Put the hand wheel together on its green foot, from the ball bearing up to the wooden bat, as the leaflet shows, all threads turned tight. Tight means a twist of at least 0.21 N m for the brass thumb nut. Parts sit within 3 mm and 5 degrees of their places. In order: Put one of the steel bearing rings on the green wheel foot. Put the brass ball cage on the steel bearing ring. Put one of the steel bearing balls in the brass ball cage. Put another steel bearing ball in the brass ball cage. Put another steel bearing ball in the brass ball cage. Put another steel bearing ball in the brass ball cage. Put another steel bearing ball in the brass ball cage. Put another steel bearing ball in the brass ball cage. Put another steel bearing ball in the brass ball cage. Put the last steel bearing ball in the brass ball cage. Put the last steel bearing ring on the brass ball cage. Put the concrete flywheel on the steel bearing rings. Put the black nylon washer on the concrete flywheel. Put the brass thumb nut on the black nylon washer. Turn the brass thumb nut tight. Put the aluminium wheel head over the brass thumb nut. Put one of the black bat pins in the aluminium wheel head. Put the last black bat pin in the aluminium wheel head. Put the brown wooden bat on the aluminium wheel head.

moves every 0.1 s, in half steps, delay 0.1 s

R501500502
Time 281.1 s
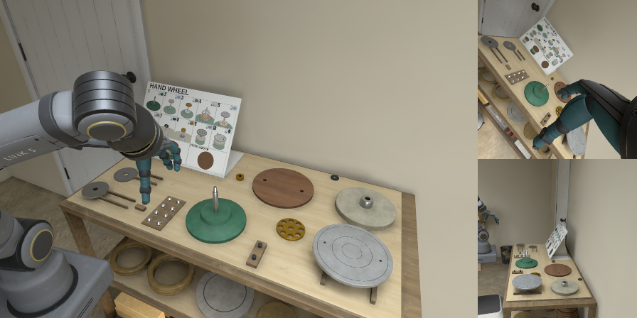C533 R467585352500600500526500597080t513490603i518589604m503590605e392570327

Rm500499500
Ri498500500m500484499
Ri496500500m500463488
Ri496500500m501453468
Ri497500500m502465463
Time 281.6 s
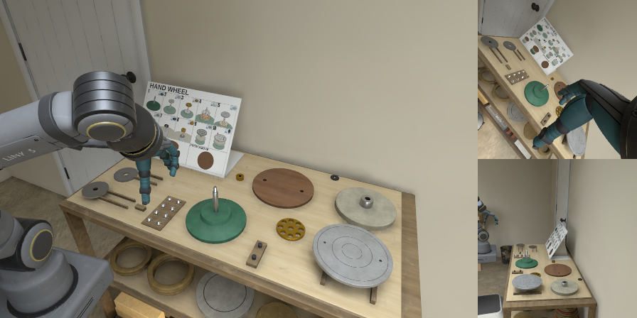C533 R467585352500600500526500597073t513490603i515589604m503561599e392570327

Rm501485474
Rm501496489
Rm500499494
hold
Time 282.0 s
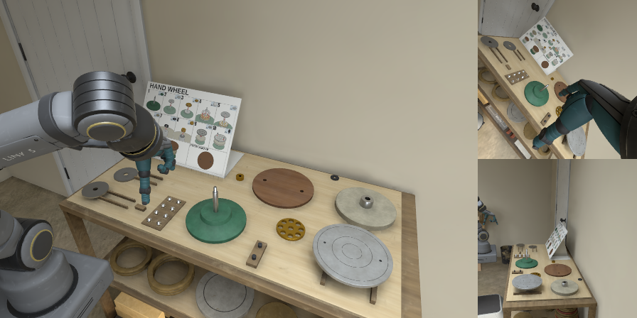C533 R467585352500600500526500597060t513490603i513589604m505537566e392570327

R493506512499498502500t500506501i500495501m500500497
R481516527499496504500t500509500i500490498
R462532547498492509500t500509498i500492498
R446544564499490511500t500506496i500495496e458498500
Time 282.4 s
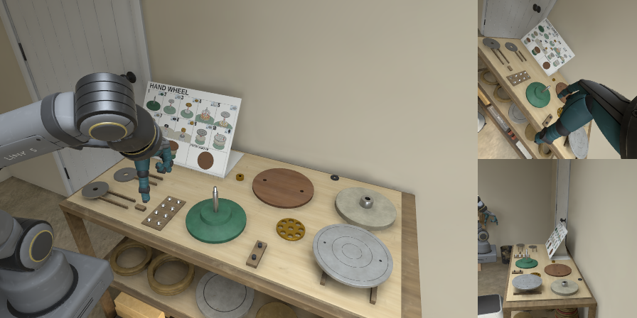C533 R465587354499600500525500597049t513497604i513580604m505536563e391570327

R432554579500486515500t500507500i500495501e454498506
R426560587500484515500t501517500i501483499m500500498e452496512
R423564590499484517500t500502499i500499500m500500499e460498512
R423564590499484517500t500508498i500493498m500500499e465496515
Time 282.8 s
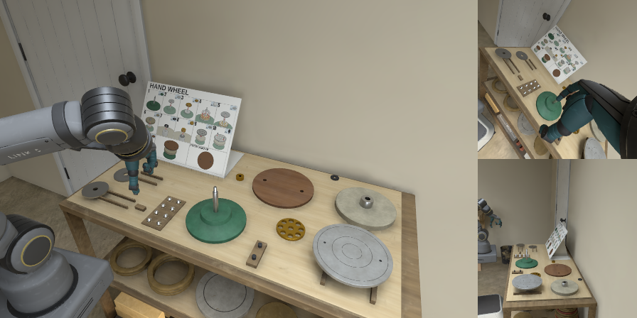C533 R453596368491600499516502599030t513509603i514568603m505537562e383570327

R423564592499484517500t501513497i501488498m500500497e472498511
R423564592499484517500t501517497i501483497e483500505
R423564592499484517500t501509499i501491499m500500497e494502500
R423564590501484518500t500489498i499510497m500500503e502500499
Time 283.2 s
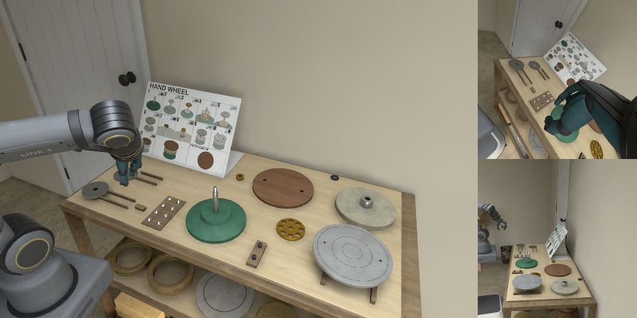C533 R439608384481598496506505600012t514522600i514556600m505537559e378569329

R423564590501484518500t499490492i499512492m500500504
R423564590501484516500t498488494i498514494
R423564592501484516500t497487501i499513503
R423564592501484516500t497489505
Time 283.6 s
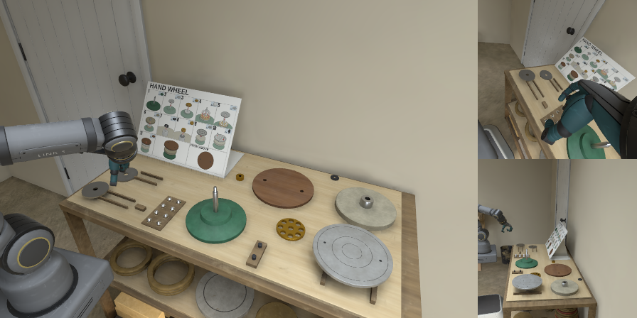C533 R425619399472596494496505600029t513511594i513569594m505536562e379569330

R423564592501484516500t500493504
R423564592499484517500
R421564593501486516500t502499501
R421564593501486516500
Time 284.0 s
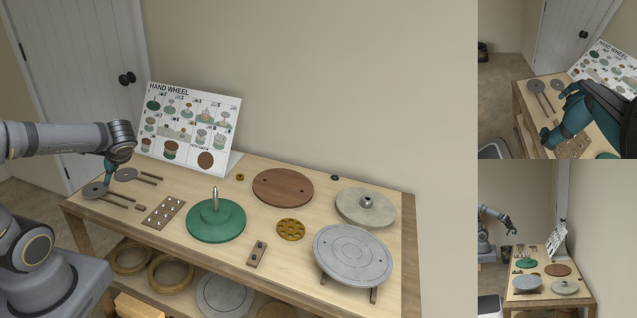C533 R411630415463592490486505599042t512502599i513577600m505537562e384566337

R423564592501486516500
R423564592501484516500
R423564592501484516500
R421564593501484516500
